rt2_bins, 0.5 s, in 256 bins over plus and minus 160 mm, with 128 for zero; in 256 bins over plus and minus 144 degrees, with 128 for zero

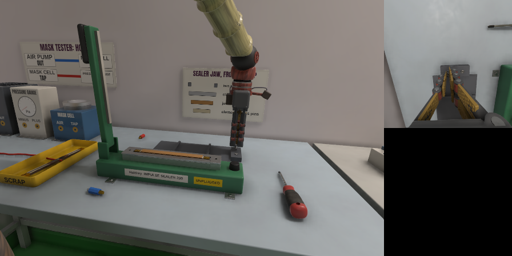R 644 -502 50, 1 0 -100, -97 22 -1, 7. Base. Camera -34 -313 296, 96 -4 -29, -4 -100 3

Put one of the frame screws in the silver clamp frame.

0 121 143 153 123 121 128 255 128 128 128
